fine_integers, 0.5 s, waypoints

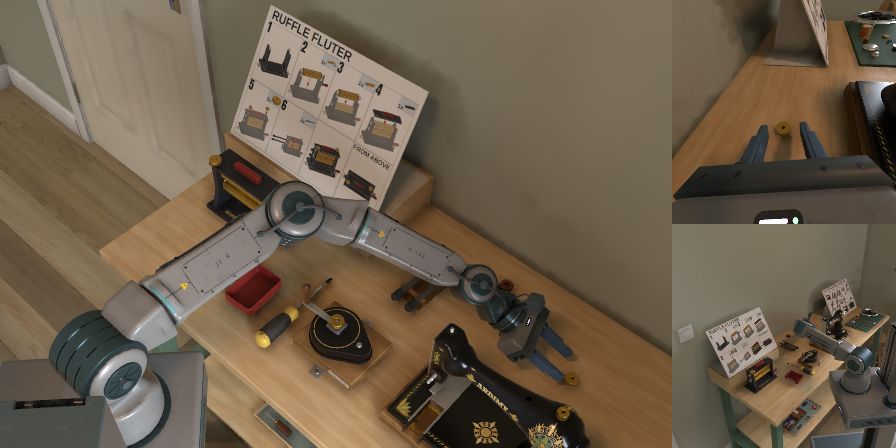R 140 -773 48, -44 -71 -54, -85 52 0, 44. Base. Camera -594 -313 1305, 66 -4 -75, -6 -100 0
13951,-77266,4752,10765,-19259,5846,4416,0,0,0

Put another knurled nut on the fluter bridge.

12853,-79558,1829,10762,-19260,5852,4416,-8,-1,1
